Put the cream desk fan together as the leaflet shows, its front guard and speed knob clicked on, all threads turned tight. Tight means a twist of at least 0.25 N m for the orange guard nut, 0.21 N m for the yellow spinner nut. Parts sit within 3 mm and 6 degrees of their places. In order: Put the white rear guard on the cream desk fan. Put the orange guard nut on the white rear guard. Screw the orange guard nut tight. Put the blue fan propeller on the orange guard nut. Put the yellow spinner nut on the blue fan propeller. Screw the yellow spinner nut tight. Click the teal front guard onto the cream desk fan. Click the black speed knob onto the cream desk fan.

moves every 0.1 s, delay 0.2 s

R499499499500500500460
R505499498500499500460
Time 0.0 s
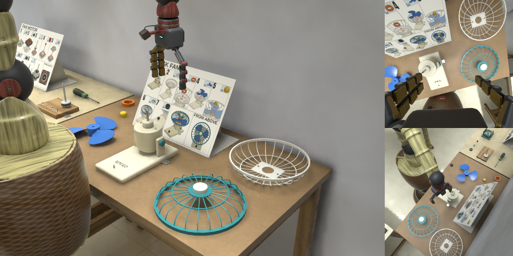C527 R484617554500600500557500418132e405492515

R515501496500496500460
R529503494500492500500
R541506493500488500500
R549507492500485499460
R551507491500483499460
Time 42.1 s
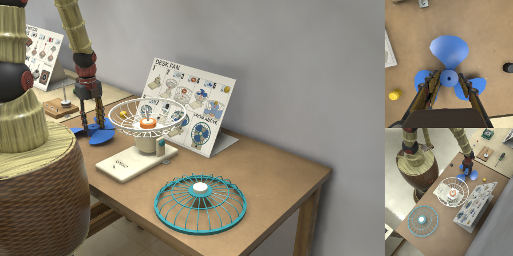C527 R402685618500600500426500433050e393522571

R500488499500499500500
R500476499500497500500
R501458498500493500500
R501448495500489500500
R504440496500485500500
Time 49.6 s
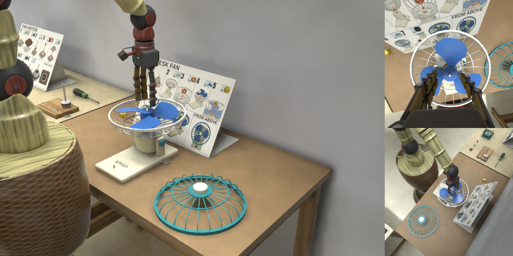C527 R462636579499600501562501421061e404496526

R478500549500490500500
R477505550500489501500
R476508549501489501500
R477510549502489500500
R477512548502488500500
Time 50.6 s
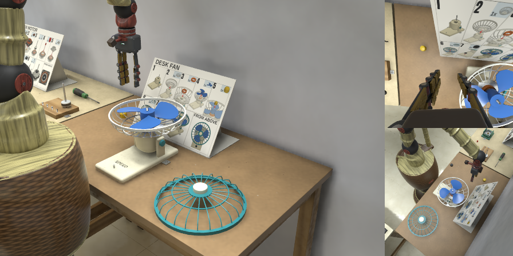C527 R440642628500600499586500450048e404507556

R480525543502488500500
R481531541501489500500
R482535538501489500500
R485539532501490500500
R488540525502491500500
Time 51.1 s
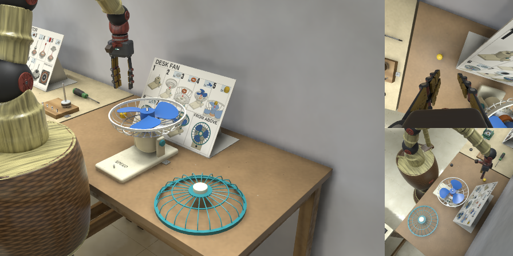C527 R430656650500600499595499468048e403521575

R492537516502493500500
R496531508502495500500
R499521503502497500500
R499514500
R500505499501499500500
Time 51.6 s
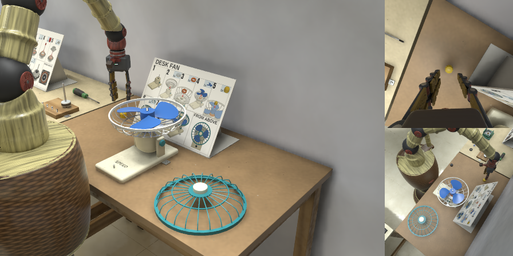C527 R425675660500600499598500480048e403534586

hold
hold
hold
R500508498
R501518498
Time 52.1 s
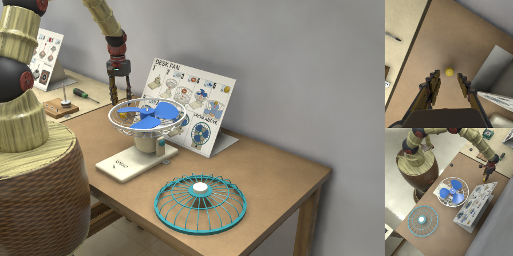C527 R425677660500600500598500482048e404535586

R501526497
R501525499500500500469
R500520498
R500513499501500500500
R500505498
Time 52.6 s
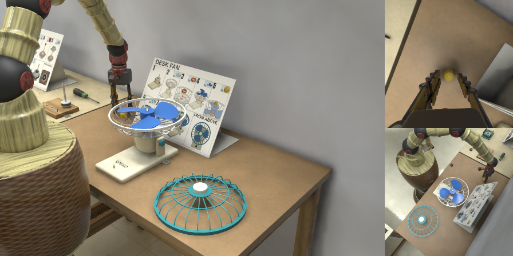C527 R426689660500600499598500482048e405543590

hold
hold
hold
hold
hold
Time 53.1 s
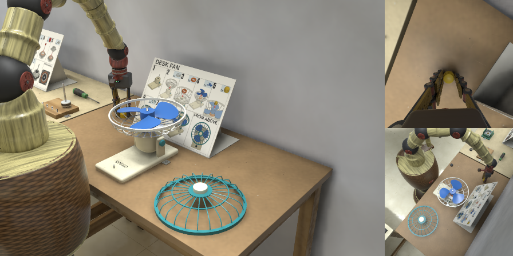C527 R426691660500600500598500482028e405544591

hold
hold
R499488498500499500500
R500476497500497500500
R502460494500493500500
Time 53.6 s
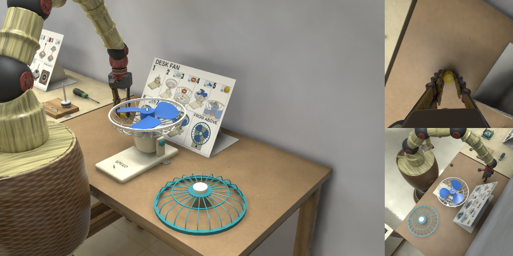C527 R426690660500600500598500482027e405543590

R504452487500490500500
R507447481500487500500
R510447475499484500500
R512449470499482500500
R513452467499482500500
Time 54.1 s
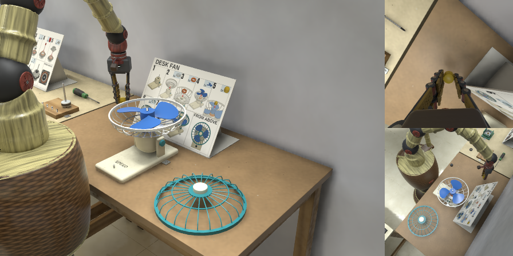C527 R428667653500600501600500501027e404526578

R514455464499481500500
R514457463499480500500
R514460462499480500500
R514462462499480500500
R515464462499480499500
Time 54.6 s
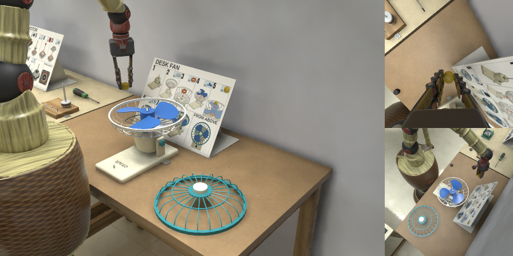C527 R435645636500600501594500534027e403509559

R516465461499480499500
R516467460499480500500
R516467459498480500500
R516468459498480500500
R516468457499480499500
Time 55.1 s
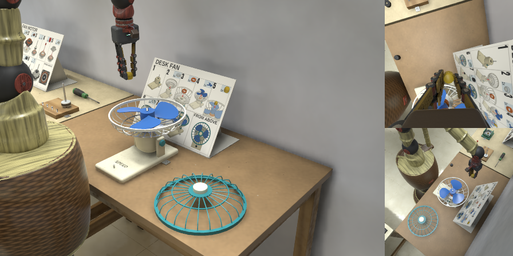C527 R443629617500600501577499564027e401499541

R517470455499480499500
R518473452499480500500
R520479450499481500500
R521487450499482500500
R519501454499484499500
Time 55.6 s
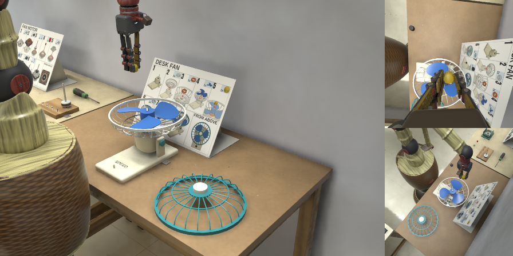C527 R452615595500600501550499587027e395492523

R515516461499485499500
R511532472499487499500
R507540482499489499500
R503538490499492500500
R501529496499495499500
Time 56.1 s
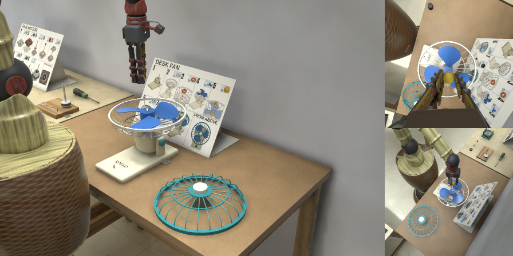C527 R459625578500600501527499596027e397493520

R500518498500497499500
R499511498
R499506498
R500505498
hold
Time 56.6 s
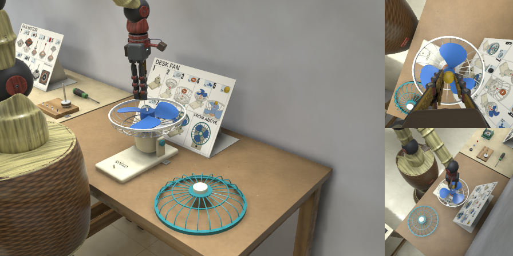C527 R459635577500600500522500598027e401495523

hold
hold
hold
R505504497
R510508496
R510510496500500501500
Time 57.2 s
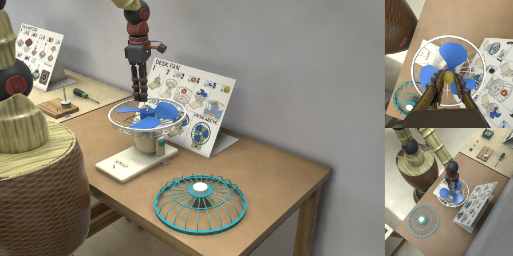C527 R459636577501600500522500598027e402496524

R506507497
R501506498
R499504498500499499500
R499503499500492499500
R500502499500485500500
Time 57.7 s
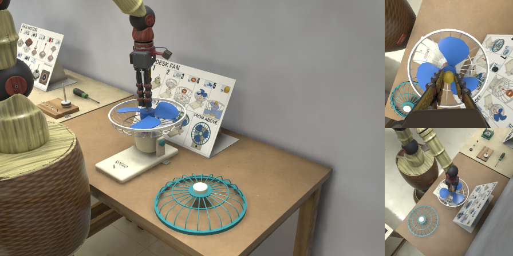C527 R462641576500600500522500598027e406498527

R500502499500481500500
R500501499500481500500
R499501498500481500500
R499501498500482500500
R500500499500488500500
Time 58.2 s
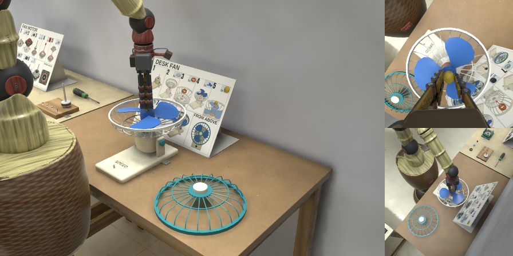C527 R462643576500600500491500600027e407498527

R500499499
hold
hold
R500501498
R500504499501503500500
R500504499501521500500
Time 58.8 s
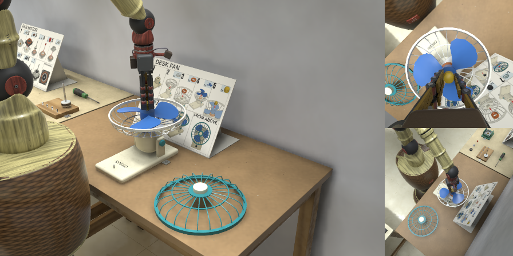C527 R462643576500600500481500598027e408499528

R500502499500542500500
R500502499500554500500
R500502498500556500500
R500502498500556500500
R500502498500557500500
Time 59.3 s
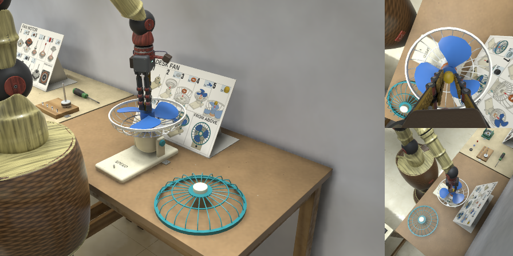C527 R462644576500600500537500593027e408499528

R500502498500557500500
R500502498500556500500
R499502498500556500500
R499502498501557500500
R499502498501557500500
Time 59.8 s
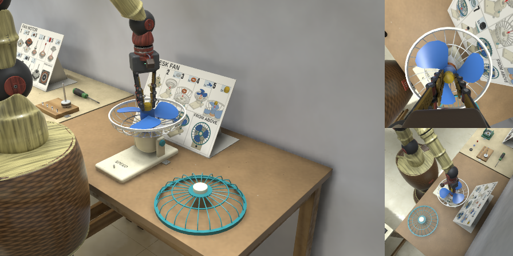C527 R462644576500600500599500511027e408499528

R499502498500556500500
R499502498500556501500
R499502498501557501500
R499502498501557500500
R499501499501556501500
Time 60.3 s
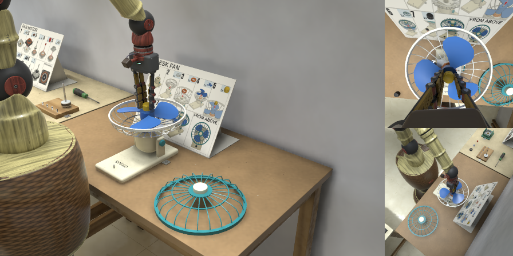C527 R462644576500600500571500430027e408499528

R499501499501556501500
R499501499501557500500
R499501499501557500500
R499500499501556500500
R499500499501556500500
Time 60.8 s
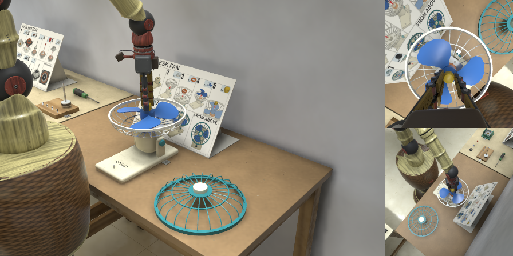C527 R462644576500600499481499402027e408499528

R499500499501556500500
R499500499501557500500
R499500499501557500500
R499499499501557500500
R499499499501556500500
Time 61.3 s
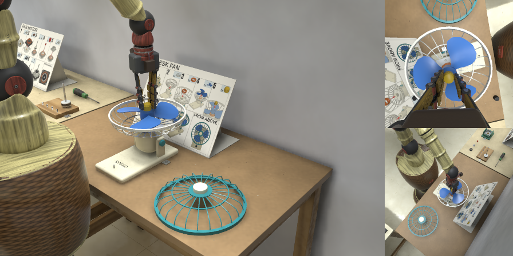C527 R462644576500600499408499461027e408499528

R500499499501556499500
R500499499500553499513
R500499499500534500500
R499498499500514500500
R499498499500502499500
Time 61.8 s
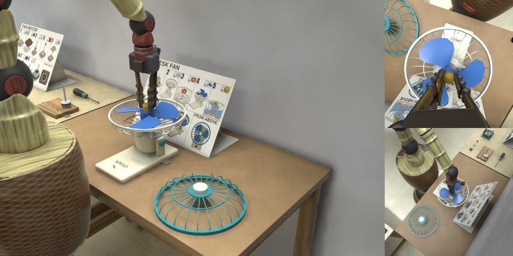C527 R462644576499600500415500553027e408499528

hold
hold
hold
hold
R500499499500496500500
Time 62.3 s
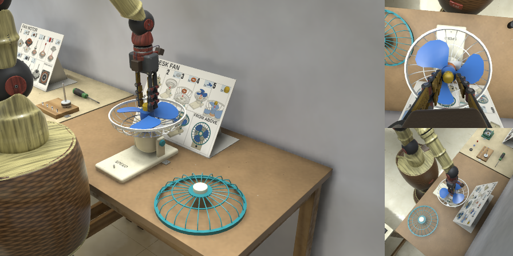C527 R462644576500600500418500557040e408499528

R500499499500477500500
R500499498500455500500
R500498498500443500500
R499498498500441500500
R499498499500441500500
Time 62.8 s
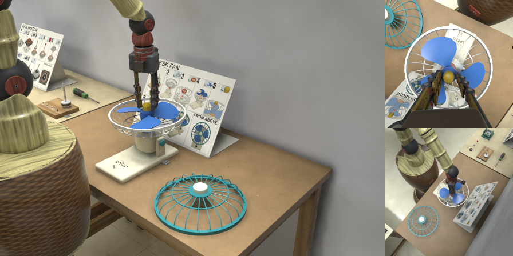C527 R462644576500600500400500508040e408499528

R500499499500441500500
R500499498500441500500
R500498498500441500500
R500498498500441500500
R500498499500441500500
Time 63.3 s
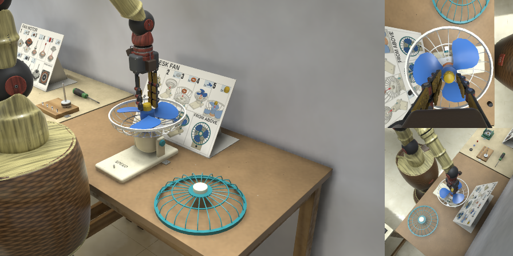C527 R462644576500600500443500418040e408499528

R500499499500441500500
R499498499500441500500
R499498498500441500500
R500498498500441500500
R500499498500441500500
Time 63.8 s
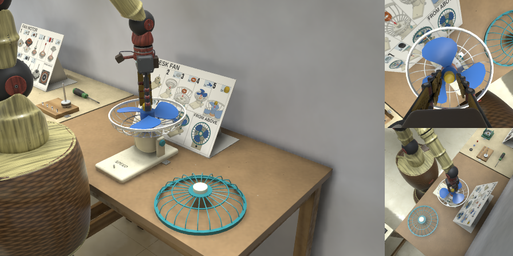C527 R462644576500600500542500409040e408499528

R500499499500441500500
R500499499500441500500
R500498498500441500500
R500498498500441499500
R499498498500441499500
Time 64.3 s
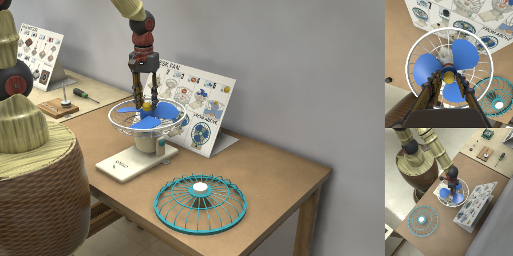C527 R462644576499600500600501501040e408499528

R499498499500440500500
R500498499500440500500
R501499499500441500500
R500499498500441500500
R499498498500441500500
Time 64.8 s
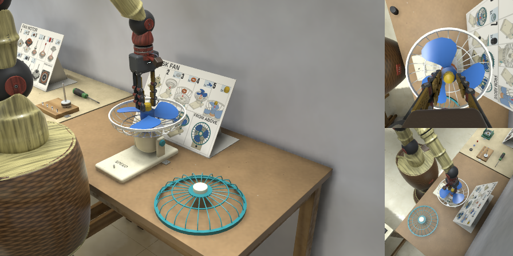C527 R462644576500600500558500582040e408499528

R499498498501442500476
R499498499501444500500
R500499499500450500500
R500498499500468499500
R500499498500487500500
